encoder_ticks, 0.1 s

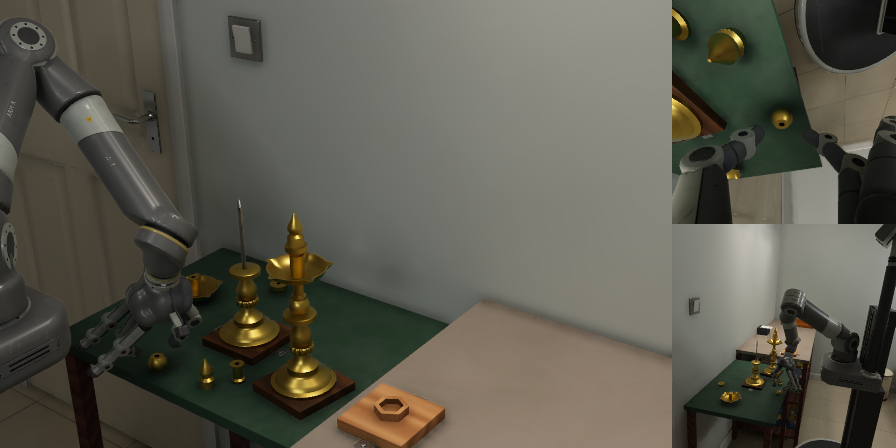R joints -42 57 -62 144 -60 -83 -51, 387 8 60, 12 37 -92, -92 38 3, 50, tips 0 -38 176, 30 122 159, 0 35 178, -30 124 157. Torso joints 739. Base. Camera -630 -1249 1002, 71 57 -41, 62 -79 -3
1574,2696,1347,3687,1367,1103,1473,50,0,-38,176,30,122,159,0,35,178,-30,124,157,739,0,0,2048

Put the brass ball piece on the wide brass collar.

1579,2701,1353,3682,1369,1102,1468,51,0,-38,176,30,126,156,0,36,179,-30,125,157,739,0,0,2048
